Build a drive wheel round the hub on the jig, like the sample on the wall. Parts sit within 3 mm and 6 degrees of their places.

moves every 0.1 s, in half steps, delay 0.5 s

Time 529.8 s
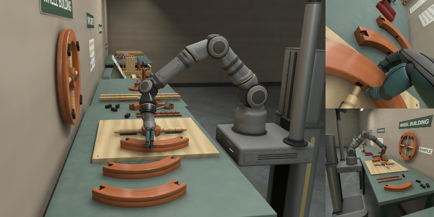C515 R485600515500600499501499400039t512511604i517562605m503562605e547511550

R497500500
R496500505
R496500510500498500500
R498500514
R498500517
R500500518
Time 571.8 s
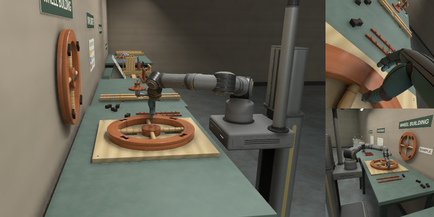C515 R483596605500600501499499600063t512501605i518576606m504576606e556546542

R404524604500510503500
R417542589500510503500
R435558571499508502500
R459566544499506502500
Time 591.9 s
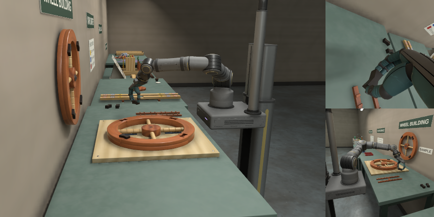C515 R462587637507600503430502571034t513515604i517561605m503562605e557535609

R614502397502490494500
R603504407502492494500
R581514425502492494500
R555528450
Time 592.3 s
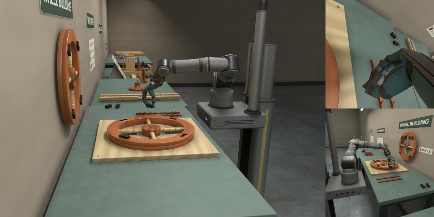C515 R482587619510599505426504567034t513515604i517561605m503562605e577535605

R529532473
R512524489t501525493i500483495m500491497
hold
hold
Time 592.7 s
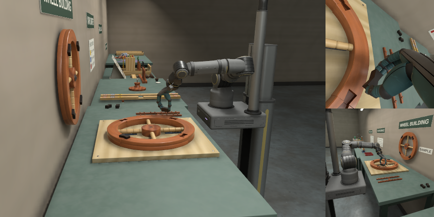C515 R501588602513599508422505562034t513515604i517561605m503562605e593537606

Rt501527492
hold
hold
hold
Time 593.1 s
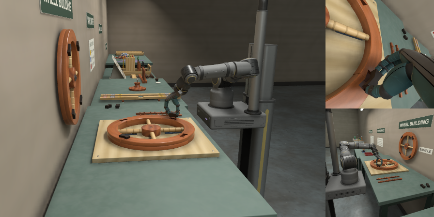C515 R509592595514599509420506560034t513515604i518561605m503562605e598539606

hold
R497498503t503528492i499482495m501490497
hold
hold
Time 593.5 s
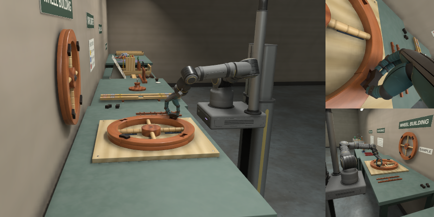C515 R509593595515599509420506560034t512514604i518561605m503562605e598539606

hold
Re496484505
Re492470509
R497500500t504527492
R496502502502502501500
R496506502502504501500
R497508500
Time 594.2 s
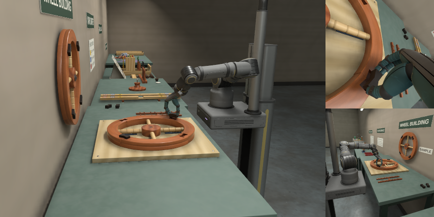C515 R509592595515599509420506560034t512515604i518561605m504562605e597539606

R497508500
R496504502
R496502502502500504500
R499502502506500511500
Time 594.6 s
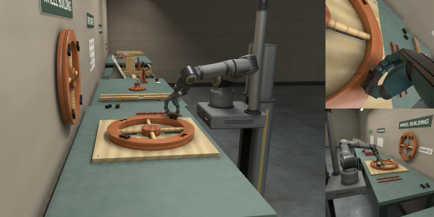C515 R509593595515599509421506560034t513514604i518561605m504562605e596535607

R500502497508500512500
R498500496
R497500495499500507500
R498500499492500509500
